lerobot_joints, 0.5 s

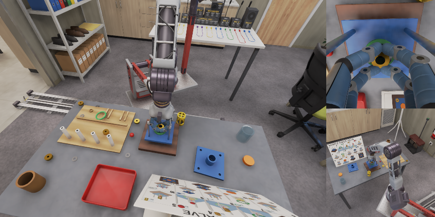R joints 29 17 116 0 48 -84, 719 -225 890, 0 0 -100, 57 82 0, 0, tips 20 -4 146, 18 9 146, -18 6 145, -18 -7 146. Torso joints 291. Base. Camera 1062 -397 1422, -60 31 -73, 43 90 4
{"j1.pos": 29.0, "j2.pos": 16.7, "j3.pos": 116.0, "j4.pos": -0.2, "j5.pos": 47.5, "j6.pos": -84.3, "grip.pos": 0, "thumb_x.pos": 20.3, "thumb_y.pos": -3.7, "thumb_z.pos": 145.7, "index_x.pos": 18.4, "index_y.pos": 9.0, "index_z.pos": 145.9, "middle_x.pos": -18.4, "middle_y.pos": 5.5, "middle_z.pos": 145.1, "ring_x.pos": -18.4, "ring_y.pos": -6.8, "ring_z.pos": 145.5, "t1.pos": 291.2, "forward.pos": 0.0, "left.pos": 0.0, "turn_left.pos": 0.0}

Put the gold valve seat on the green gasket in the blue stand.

{"j1.pos": 29.0, "j2.pos": 16.7, "j3.pos": 116.0, "j4.pos": -0.2, "j5.pos": 47.5, "j6.pos": -84.3, "grip.pos": 24, "thumb_x.pos": 19.4, "thumb_y.pos": -24.6, "thumb_z.pos": 146.3, "index_x.pos": 18.4, "index_y.pos": 24.7, "index_z.pos": 146.3, "middle_x.pos": -18.4, "middle_y.pos": 24.8, "middle_z.pos": 146.7, "ring_x.pos": -18.4, "ring_y.pos": -25.0, "ring_z.pos": 146.3, "t1.pos": 291.2, "forward.pos": -0.1, "left.pos": -0.1, "turn_left.pos": 0.0}
